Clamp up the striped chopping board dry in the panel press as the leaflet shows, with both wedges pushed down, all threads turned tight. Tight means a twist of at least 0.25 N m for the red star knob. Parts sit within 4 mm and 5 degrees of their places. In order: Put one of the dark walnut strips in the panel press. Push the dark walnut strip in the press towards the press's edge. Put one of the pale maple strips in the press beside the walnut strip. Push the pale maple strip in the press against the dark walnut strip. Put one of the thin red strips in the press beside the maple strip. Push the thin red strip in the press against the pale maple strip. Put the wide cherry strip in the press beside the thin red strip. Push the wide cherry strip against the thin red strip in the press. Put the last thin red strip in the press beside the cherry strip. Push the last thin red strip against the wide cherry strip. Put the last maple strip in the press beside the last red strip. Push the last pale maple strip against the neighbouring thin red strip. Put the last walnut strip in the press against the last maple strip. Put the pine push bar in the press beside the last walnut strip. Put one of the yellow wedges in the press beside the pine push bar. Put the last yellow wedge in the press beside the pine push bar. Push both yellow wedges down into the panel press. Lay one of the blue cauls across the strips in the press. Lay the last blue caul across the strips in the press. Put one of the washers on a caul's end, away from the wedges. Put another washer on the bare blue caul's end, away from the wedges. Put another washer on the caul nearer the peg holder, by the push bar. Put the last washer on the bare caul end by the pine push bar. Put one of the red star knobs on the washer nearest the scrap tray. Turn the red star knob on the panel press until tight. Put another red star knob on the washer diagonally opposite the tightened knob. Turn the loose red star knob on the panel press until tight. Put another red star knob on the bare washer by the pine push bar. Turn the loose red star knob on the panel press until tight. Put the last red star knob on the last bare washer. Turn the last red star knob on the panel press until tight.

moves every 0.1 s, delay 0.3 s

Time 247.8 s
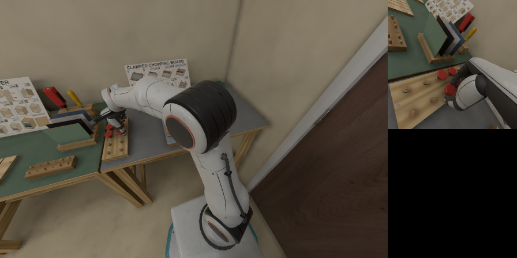C546 R395633371500600500419500558020t521537677i521594678m509562605r486557594l470555585e500537293 E481547

R502498500t501511497i502487496m500499495l501501496
R503488501m500500495r500500496l501501496
R507479504t501513497i501488497m500500495r500500496l501501496
R521479513500499500500m500500495r500500496
R536487522500498500500m500500496r500500496l500501497
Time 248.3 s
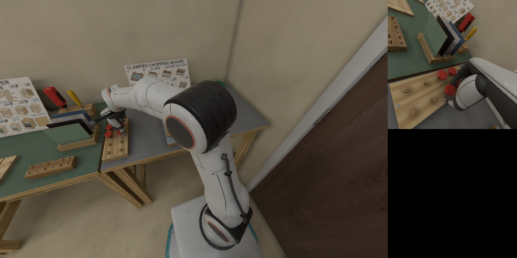C546 R395633371500600500419500558018t521538677i522592678m509562602r486557591l470556582e500537292 E481547

R544492529500498500500m500500496r499501496l500500497
R545492530500498500500m500500496r499501496l500501497
R545492530m500500496r500501496l500501497
R545493530500498499500m500501496r500501497l500501497
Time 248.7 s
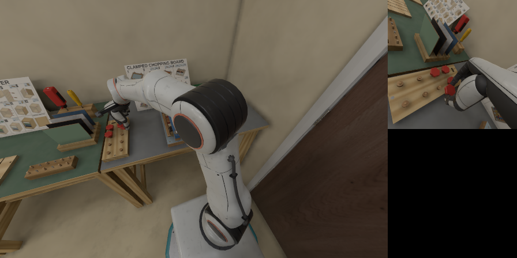C546 R403626376500600501418499557017t521539676i521592678m509562596r486557586l470557578e505536292 E481547

R546493530500498499500
R545493529500498499500m500502498r499502498l500501498
R545492529500498499500
R545493529500498499500
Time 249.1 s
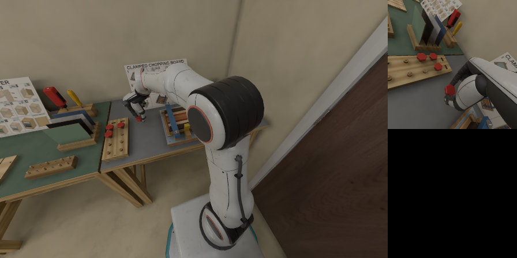C546 R421624389499600501416499555017t521539676i521592678m509562591r486558582l469558574e510535293 E481547

R545493529500498499500t502512497r500502499
R545494530
R545493530500498499500
R545493529
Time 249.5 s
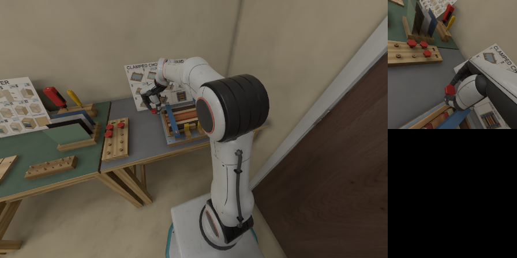C546 R440621402499600501414499552018t521539676i521592678m509564589r486559580l469559572e513535297 E481547

R544493529500498500500
R545493529500498500500
R545493529500498499500
R544493528500498499500
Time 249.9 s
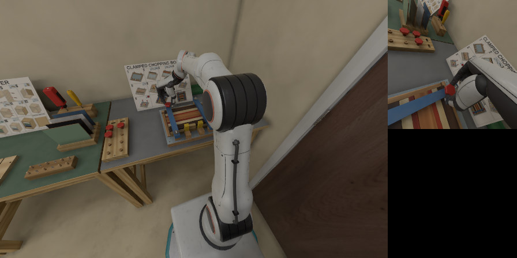C546 R459618416500600501413499549018t521539676i521592678m509564589r486561579l469559572e516538304 E481547

R544493529
R544494529500499499500
R542494527500498499500
R537495524500498499500
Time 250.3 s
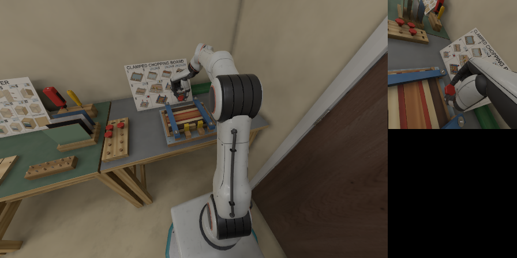C546 R476615427499600501411499546018t521539676i521592678m509564589r486561579l469559572e521542315 E481547

R526501516500499500500
R512508508
R503507502
hold
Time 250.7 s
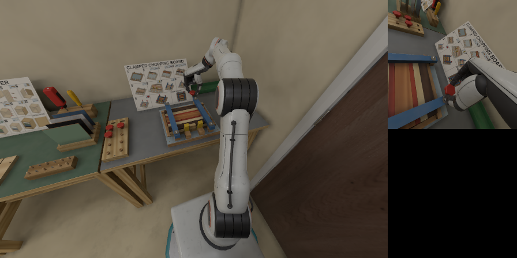C546 R496613441500600501410499544018t521539676i521592678m509564589r486561579l469559572e526551327 E481547

hold
hold
hold
hold
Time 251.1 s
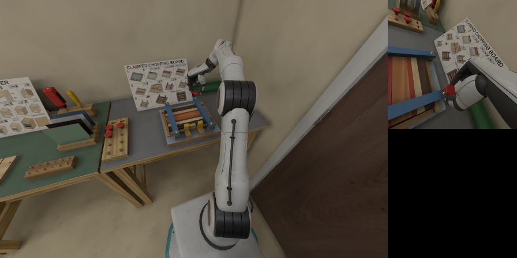C546 R499615443499600500410499543018t521539676i521592678m509564589r486561579l469559572e527553330 E481547

R499499498
hold
hold
hold
hold
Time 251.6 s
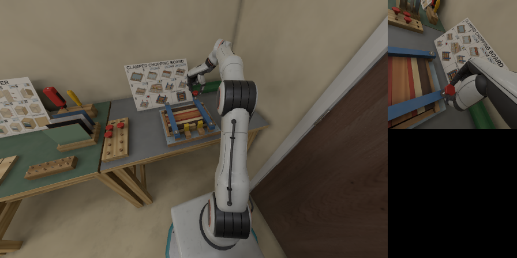C546 R499615443500600501410499543018t521539676i521592678m509564589r486561579l469559572e527553330 E481547

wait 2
R500501499
R500503499
R501504499501500501500
R501504498
R502504498
R501504499
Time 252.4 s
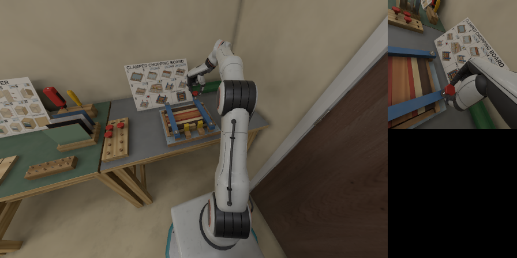C546 R499616443500600501410499543018t521539676i521592678m509564589r486561579l469559572e527553330 E481547

R500504499
R500504499
R500504499
R500505499
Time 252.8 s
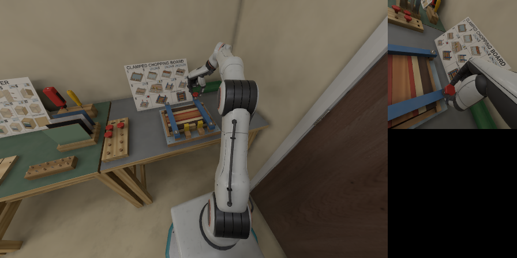C546 R499618443499600501410498543018t521539676i521592678m509564589r486561579l469559572e527552329 E481547

R500503499
R500498499
hold
R500499499
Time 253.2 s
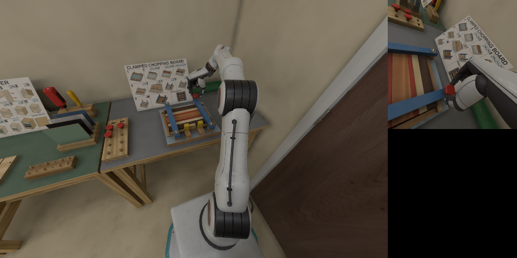C546 R499621443499600501410498543018t522538676i521592678m509564589r486561579l469559572e527552329 E481547

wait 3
R500499499500515501500
R500499500500531501500t501522495i503479494m500500502r500500501l501499502
R500498499500536501500t503535489i506467488r500500502
R499498499501532501500t504540486i507463485m500500501r500500501
R499498499501529500500t505538487i506465486r499500499l500501500
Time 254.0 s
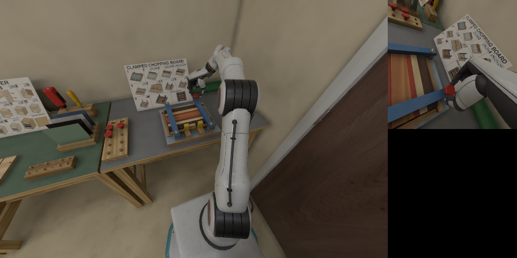C546 R499621443499600501411498546018t522538676i521591678m509564589r486561579l469559572e527550326 E481547

R499498499501527500500t507535488i502466486m500500499l500501499
R498498499501526500500t512538487i498465485
R500498499500525499500t513536488i503467487r500501499
R499499499500525500500t512533489i501470488m500500499
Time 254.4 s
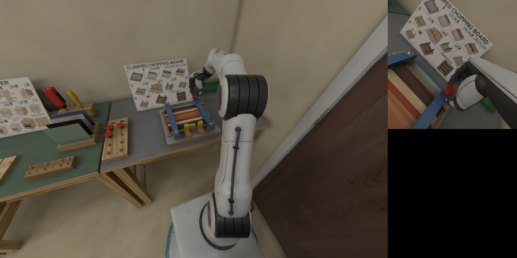C546 R499621443497600500448498586015t515540676i530589678m510564590r486561581l469559573e524542314 E481547

R497499499500525500500t513532490
R498498499500520499500t506519496i501483495
R498498499501510499500t498503499i503496499m500500501r500499500
Rt497500499i506500500
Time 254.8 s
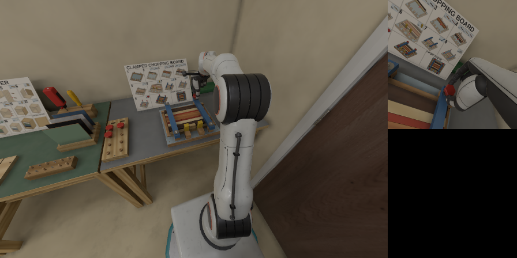C546 R499621443497600501485499599017t517539676i525590678m510564590r486561580l469559572e521539309 E481547

Rt498500499i504501500
Rt500499500i503501500
Rt501499500i501502500
Rt503494500i499508500m500499505r500499502l500499502
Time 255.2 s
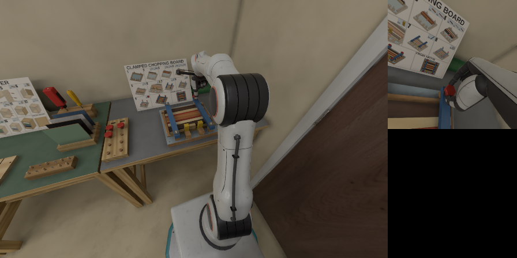C546 R499621443498600502503498600019t517538676i525591678m510564589r486561580l469560572e519539308 E481547

Rt505494500i495508500m499499508r500498509l501497507
Rt504496500m499500508r500498508l501498505
Rt503500501i495502500m499500508r500499504l501498507
R496499504499499500500i497500500m500499507r500500503l501499506
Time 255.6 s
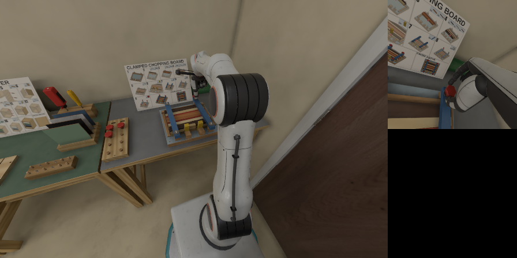C546 R499621443498600502503498600023t517535676i529595678m510563591r486560580l469559573e519539308 E481547

R488498513499497500500m500499506r500500503
R484499519500496499500m500500503
R487499522500496499500t501504499i499500500r500500503
R496499523500496499500t500507499m500500501l500500501
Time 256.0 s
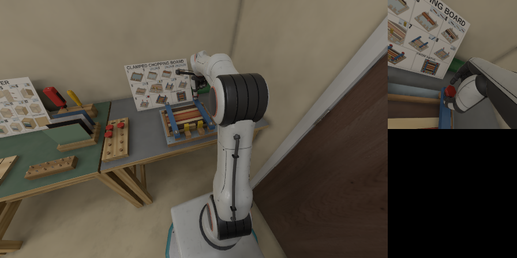C546 R498620444498600501502499600029t521531677i523601678m509562602r486558588l469556581e519539309 E481547

R507500522500495500500t499508499r500499502
R516499517501495500500t498508499r500499502
R524499508501495500500t495505499
R525500497501495500500t493501499l501500500
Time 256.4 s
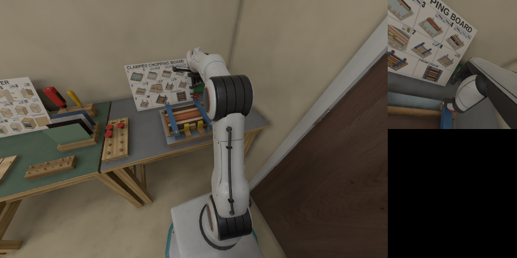C546 R493620452499600500496500600032t524528677i522601678m509562605r486558592l470556584e517545318 E481547

R521500487501495500500t493496500
R512501479501495500500t495492501
R502501476500496500500t497489502
R491501478499496500500t501487502
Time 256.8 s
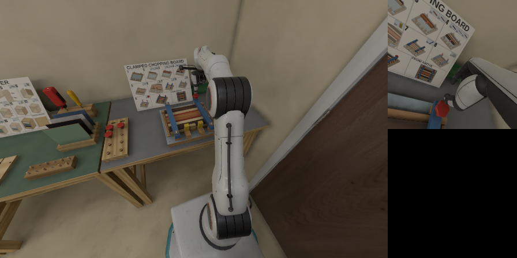C546 R500620456500600500489500599019t523541675i522601678m509562605r486557594l469556585e520547321 E481547

R483501483499495500500t504487502
R478501490500496501500t509491502
R476501499500496501500t512498501
R478500507500496500500t512505501
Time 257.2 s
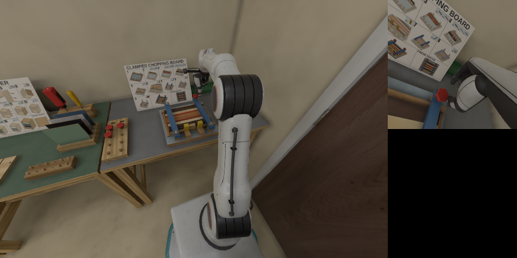C546 R502620449500600501482499598025t512535675i522601678m509562605r486557594l470556585e521542314 E481547

R485500515500496500500t509510500
R493499520500496501500t504513499
R505499521500496501500t500512499
R515499517500495500500t497510499
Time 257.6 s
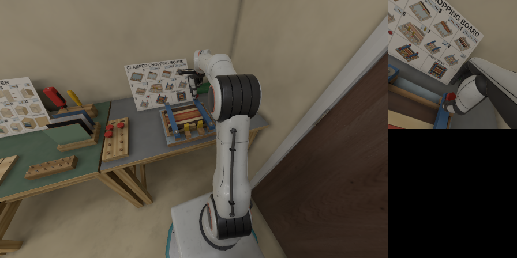C546 R493621448500600500476500597040t522520677i522601678m509562605r486557594l470556585e519543315 E481547

R522499508501495500500t495507499
R524500498501495500500t493502499
R521501487501496500500t492496500
R513501480500496500500t493491501
